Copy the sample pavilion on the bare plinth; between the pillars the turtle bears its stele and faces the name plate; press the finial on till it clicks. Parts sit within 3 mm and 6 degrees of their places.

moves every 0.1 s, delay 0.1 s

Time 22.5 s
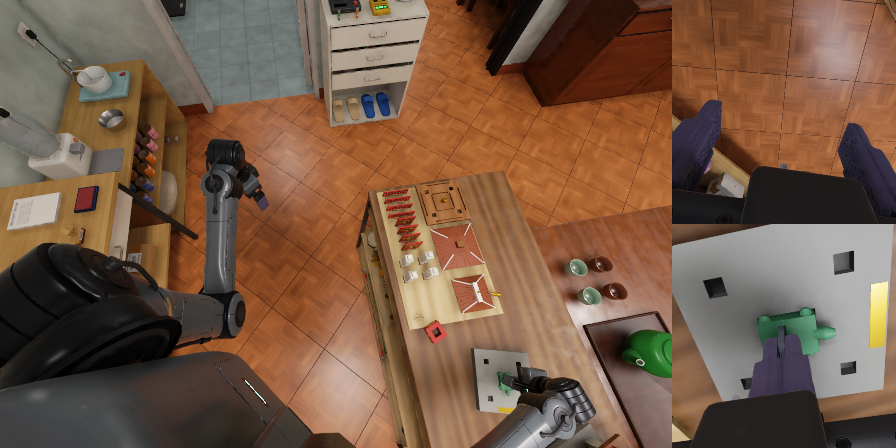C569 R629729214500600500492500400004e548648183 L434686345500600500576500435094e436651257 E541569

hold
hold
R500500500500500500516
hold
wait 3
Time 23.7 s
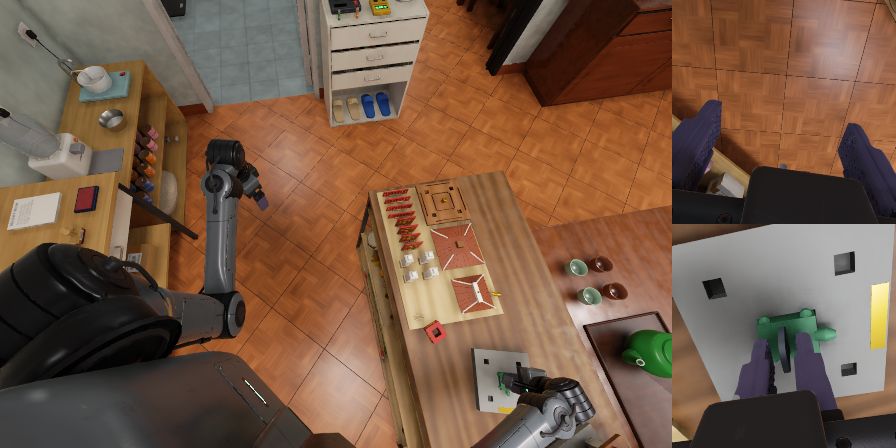C569 R629727215500600500492500400020e548648183 L434686345500600500576500435094e436651257 E541569

R492474513500499500500
R485475524500498500500
R479480534500497500500
R475486540500497500500
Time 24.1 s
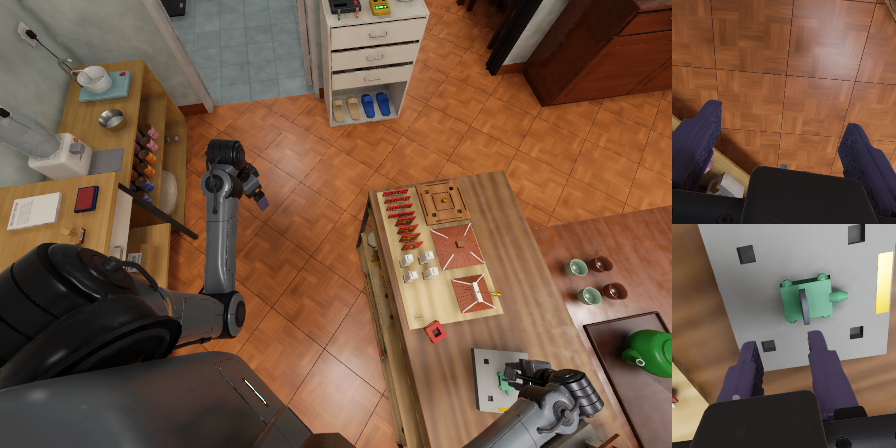C569 R623716224500600500495500400038e543649183 L434686346500600500576500435094e436651257 E541569

R474490543500496500500
R474492544500496500500
R474492544501496500500
R473493543501496501500
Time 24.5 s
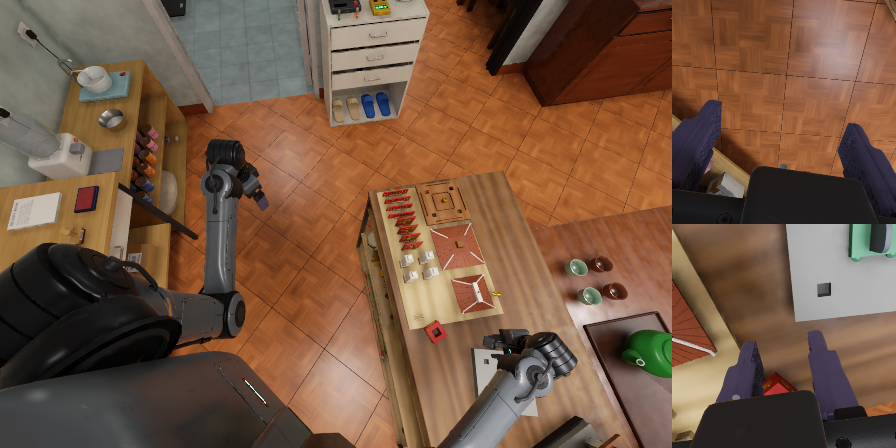C569 R611712244501600500501500400038e541649187 L434686345500600500576500435094e436651257 E541569

R473493543500497501500
R474493544500497500500
R474492544500496500500
R473492543500496500500
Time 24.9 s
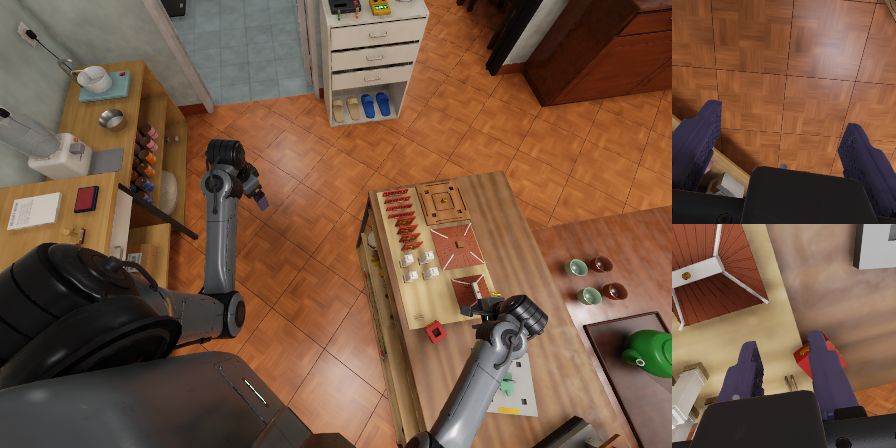C569 R599709263500600500506500400038e542647193 L434686345500600500576500435094e436651257 E541569

R473492543500496500500
R473493543500496501500
R474493544501496501500
R475495542501496500500
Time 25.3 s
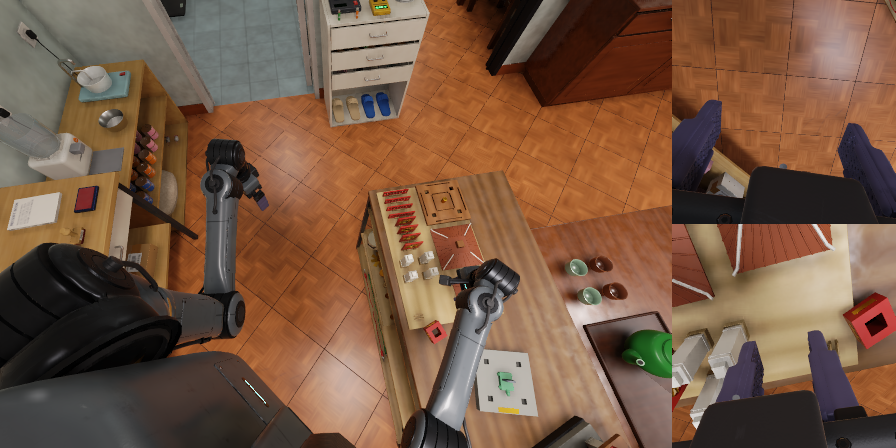C569 R587705282500600500513500401038e542644204 L434686346500600500576500435094e436651257 E541569

R478501535500497500500
R484508527500498500500
R491512515
R496512505
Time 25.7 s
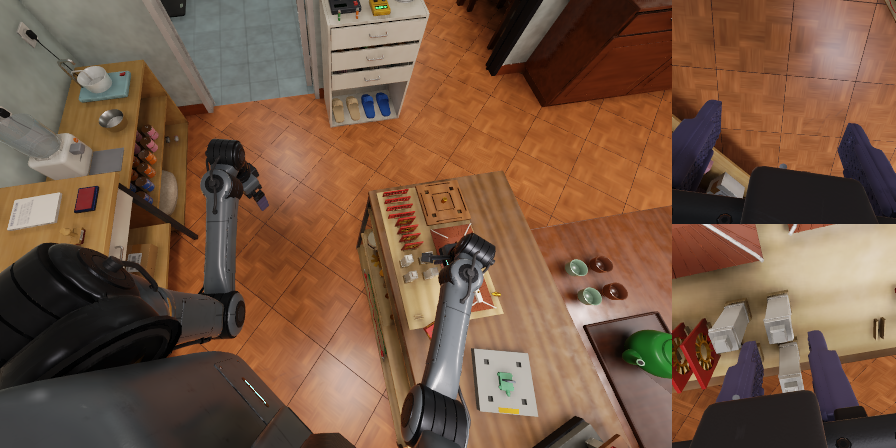C569 R579709295500600500516500401038e542640214 L434686346500600500576500435094e436651257 E541569

R500508500
hold
hold
hold
R500510500
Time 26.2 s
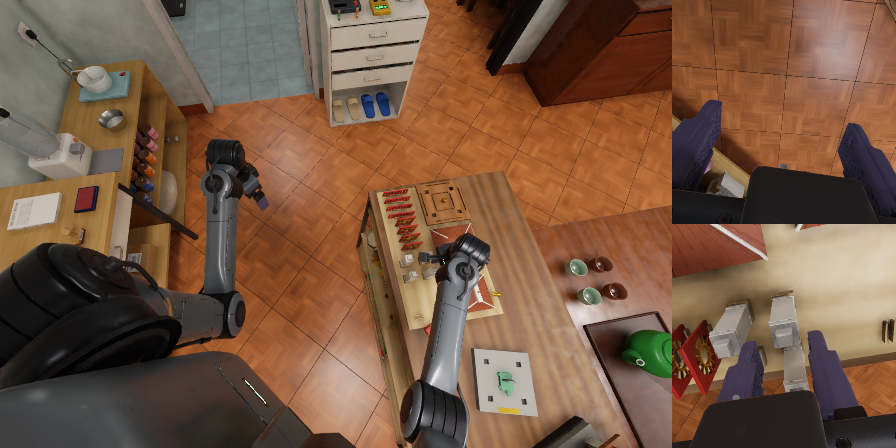C569 R580710295500600500516500401038e542639214 L434686345500600500576500435094e436651257 E541569

R500519500
R500522500
R500521500
R500517500
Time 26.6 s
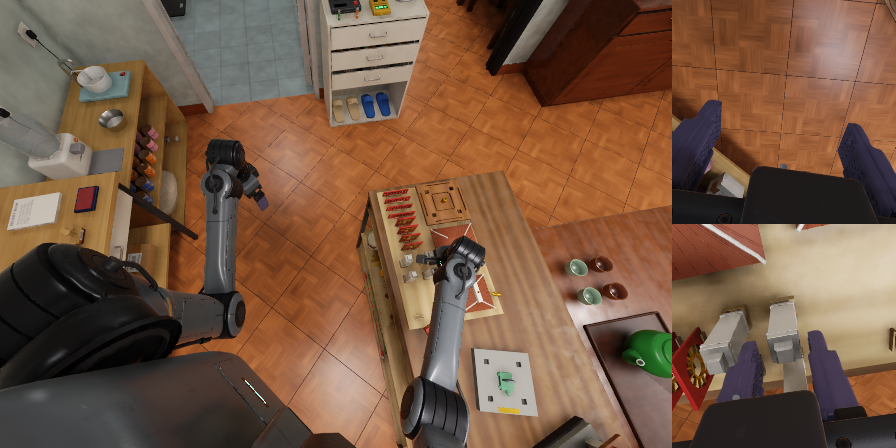C569 R580718294500600500516500401038e542638217 L434686345500600500576500435094e436651257 E541569

R500512500
R500506500
hold
hold
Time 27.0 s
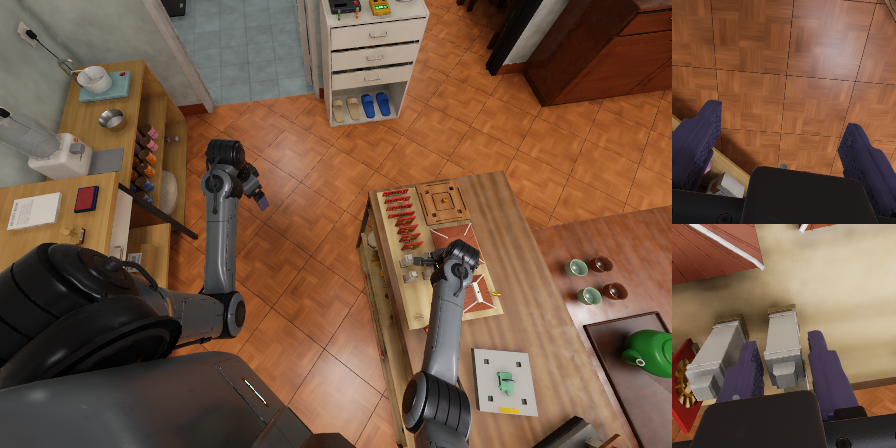C569 R580723295500600500516500401038e542637218 L434686345500600500576500435094e436651257 E541569

R500500500500499500462
hold
hold
hold
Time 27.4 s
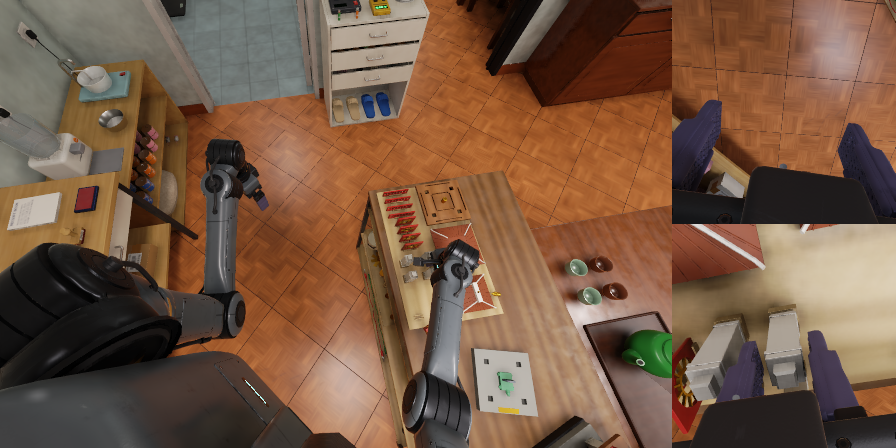C569 R580723295500600500517500401025e542637218 L434686345500600500576500435094e436651257 E541569

hold
hold
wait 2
R500489500
R501479498
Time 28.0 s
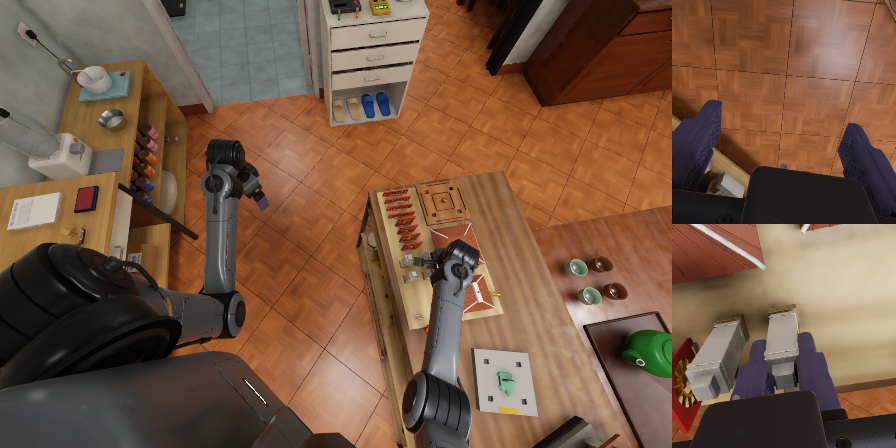C569 R580721295500600500517500401023e542637217 L434686345500600500576500435094e436651257 E541569

R507479489500501500500
R514483477500502500500
R522488466500503500500
R527492458500503500500
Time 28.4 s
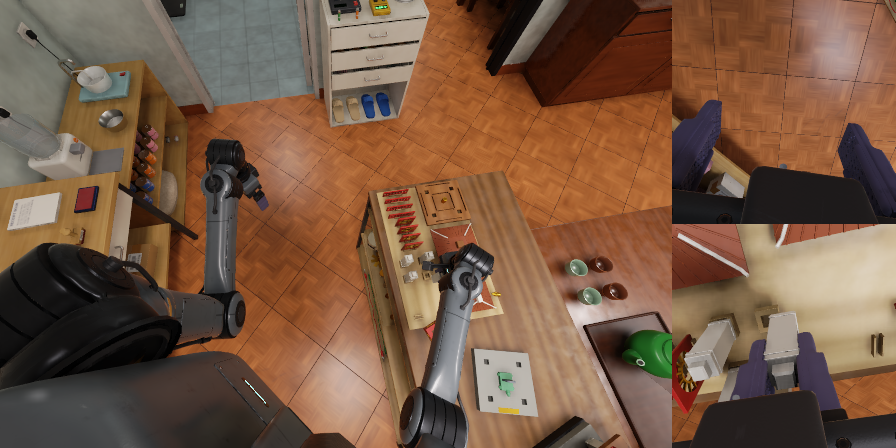C569 R587712283500600501513501401023e542643208 L434686345500600500576500435094e436651257 E541569

R529494455499503500500
R528495455499503500500
R528495456500503500500
R529495455500504500500
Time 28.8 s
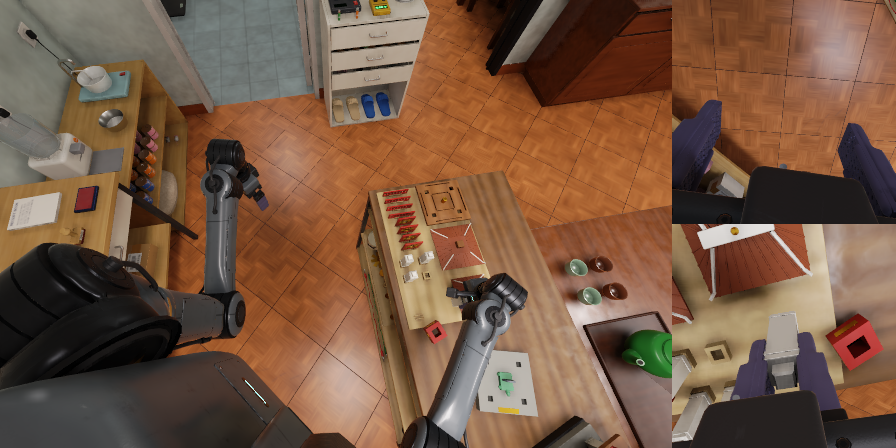C569 R598710265500600501509501400023e542647195 L434686345500600500576500435094e436651257 E541569

R529495455499504500500
R529494456499503500500
R528494456500503500500
R528495455500503500500
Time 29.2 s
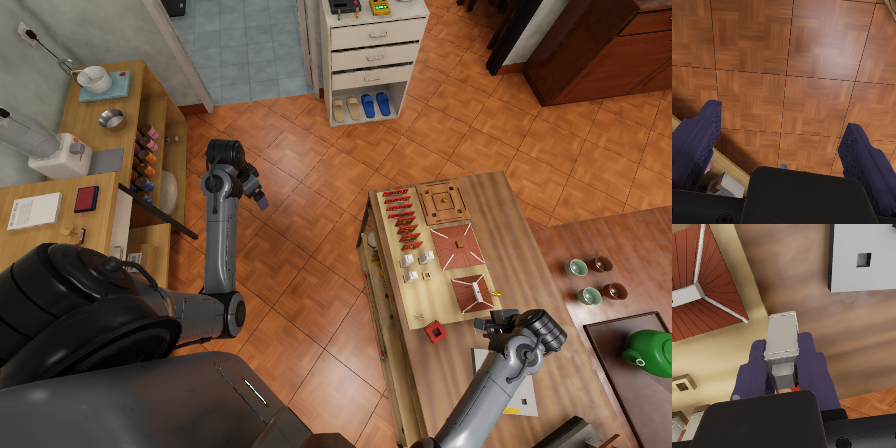C569 R613707243500600501503501400023e542648188 L434686346500600500576500435094e436651257 E541569

R529495455500503500500
R529494456499503500500
R528494456499504500500
R529495455500504500500
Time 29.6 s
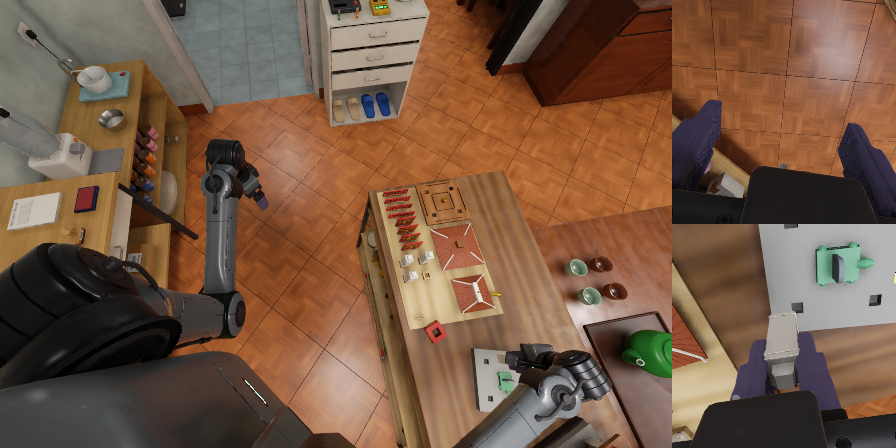C569 R626704223500600500498500400023e544649183 L434686345500600500576500435094e436651257 E541569

R529496455500503500500
R528498456499503500500
R526505460499503499500
R522513466500503499500
